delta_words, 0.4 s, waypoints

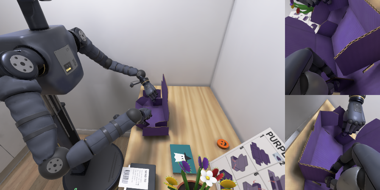R -12 587 561, 23 96 13, 14 -17 98, 0, tips 16 40 122, 17 52 123, 6 44 67, -10 40 59, -21 40 54. L 63 612 793, 50 86 -9, -10 16 98, 0, tips 15 -42 122, 17 -54 123, 7 -45 63, -10 -43 56, -22 -42 51. Base. Camera 660, -2 57 82, 100 4 0

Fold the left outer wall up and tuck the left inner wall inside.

R right 33 down 19 away 4 tipnear 2 tipleft 9t503525489i505477488m500500497r499502498l500501498 L left 2 down 6 tipleft 1t507477489i505523488m500501500r500501500l501501501 B500500500
